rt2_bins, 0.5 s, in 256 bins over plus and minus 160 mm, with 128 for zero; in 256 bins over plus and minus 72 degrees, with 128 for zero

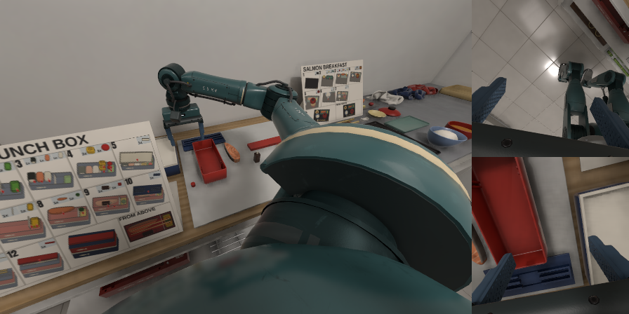R 503 -338 109, 1 1 -100, 52 85 1, 95. L 273 330 223, 0 0 -100, 0 -100 0, 110. Base. Head -53 42. Camera 80 -67 445, 45 -59 -67, -80 -60 0

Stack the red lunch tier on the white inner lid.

0 51 131 123 128 127 128 27 128 128 128 128 128 128 0 128 128 128 128 128
